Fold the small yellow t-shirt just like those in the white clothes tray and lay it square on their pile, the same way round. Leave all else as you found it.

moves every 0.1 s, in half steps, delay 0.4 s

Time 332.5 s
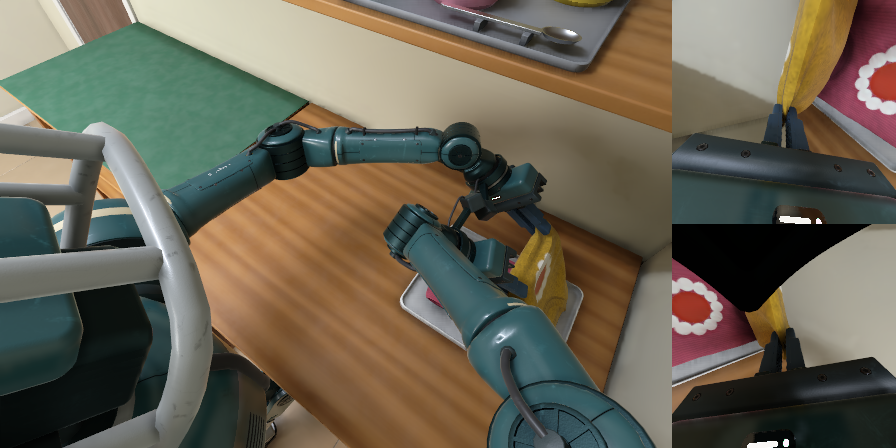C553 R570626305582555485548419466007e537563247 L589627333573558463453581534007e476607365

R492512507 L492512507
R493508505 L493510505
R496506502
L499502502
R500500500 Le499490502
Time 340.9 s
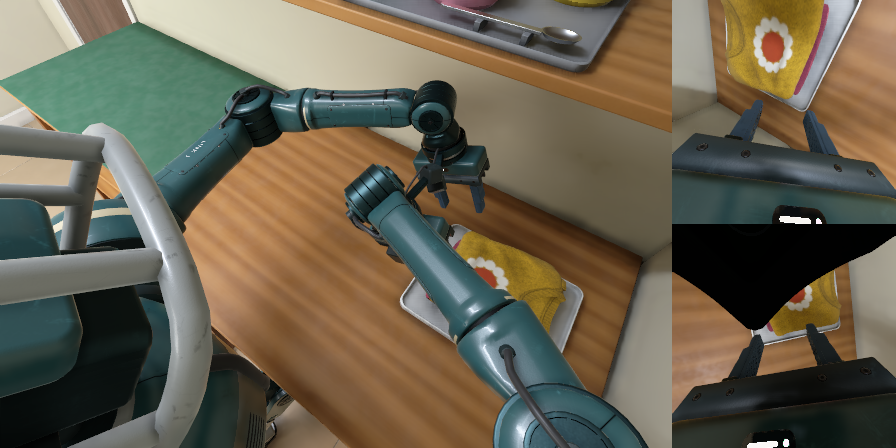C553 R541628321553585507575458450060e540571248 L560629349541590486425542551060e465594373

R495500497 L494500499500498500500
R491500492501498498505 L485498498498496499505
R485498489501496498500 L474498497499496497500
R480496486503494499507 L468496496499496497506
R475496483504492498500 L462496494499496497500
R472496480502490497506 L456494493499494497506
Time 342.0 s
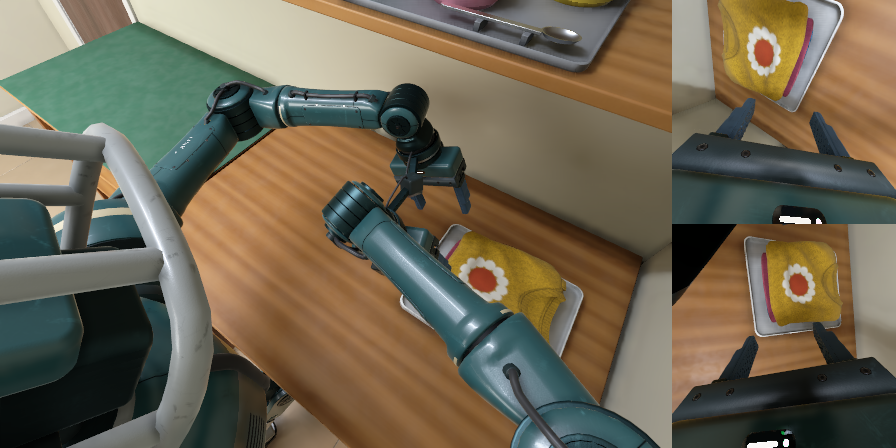C553 R533627316554583514578456455078e541568244 L547627348545588488424545546077e453595379

R462494474503488495506 L438494492498492496507e441496510
R462496474504488498500 L440496491498492496500
R464496475504490498506 L442494492498492496505
R467496477502490497500 L448494494499492497500
R470496480501490498504 L453494494499494497504
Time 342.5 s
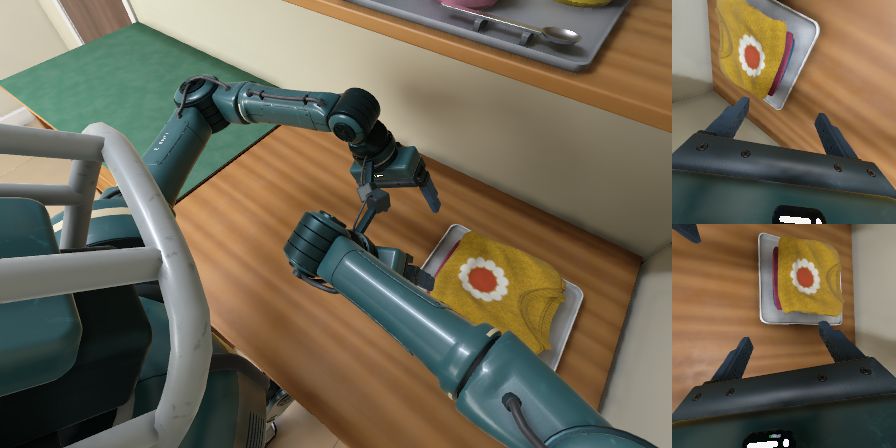C553 R523626309556580523581455462098e541565241 L531626346550586491422549539099e438594384

R475496483501492498500 L459496495499494497500
R478498485501494498500 L465496496
R484498488501494498500e495490501 L474498497498496499500
R489498491e496488500 L480498498
R493500496
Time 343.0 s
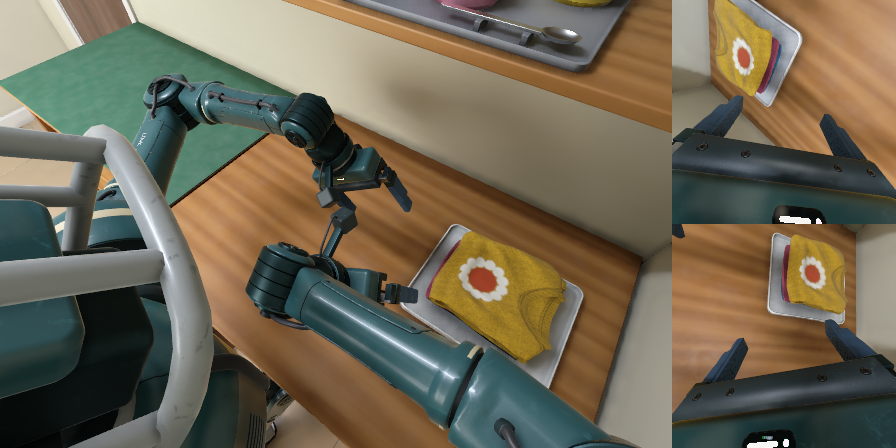C553 R514624303555578530583454469108e540563240 L517624345554584494422552534108e424595385

R497502498500500500500 L497500501500500500500
R500500500
hold
hold
hold
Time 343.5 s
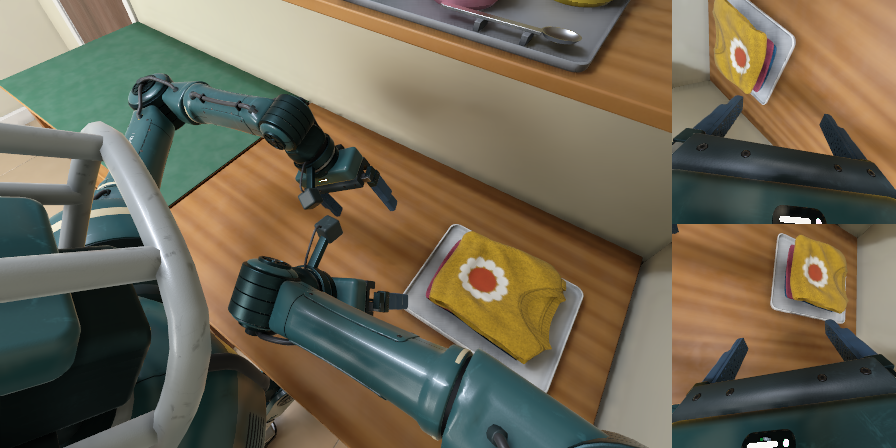C553 R512624301555577532583453471108e540561240 L513624344554584494421553532108e420595384

hold
hold
hold
hold
hold
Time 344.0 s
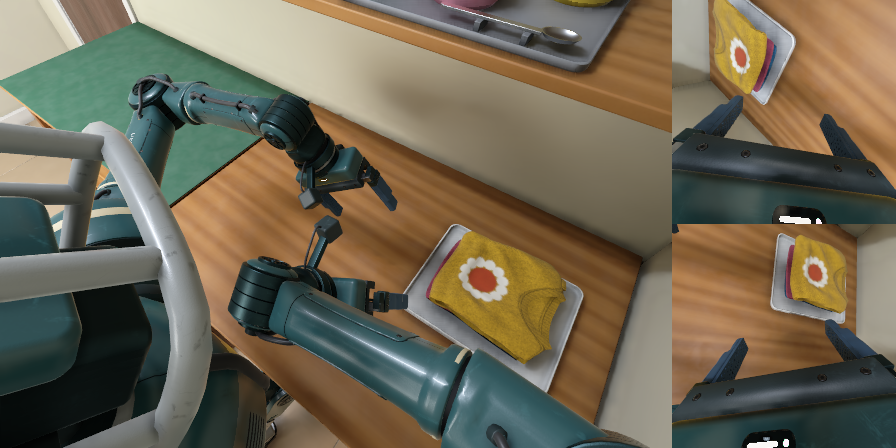C553 R512624301555577532583453471108e540561240 L513624344554584495421553532108e420595384

hold
hold
hold
hold
hold
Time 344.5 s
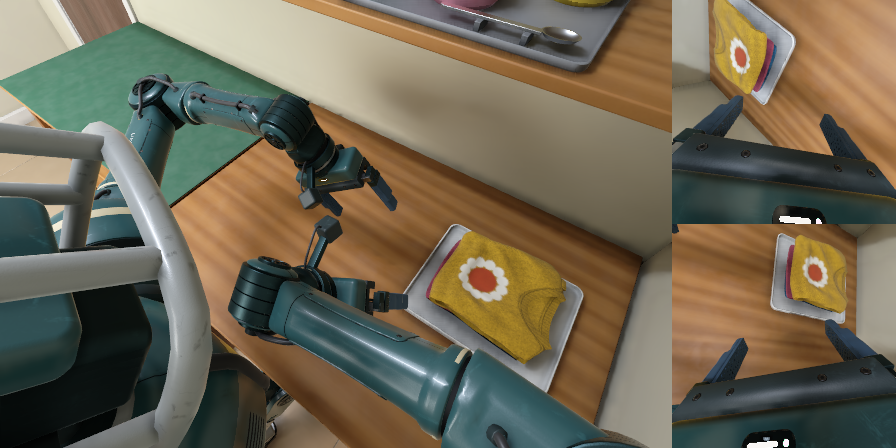C553 R512624301555577532583453471108e540561240 L513624344554584495421553532108e420595384

done
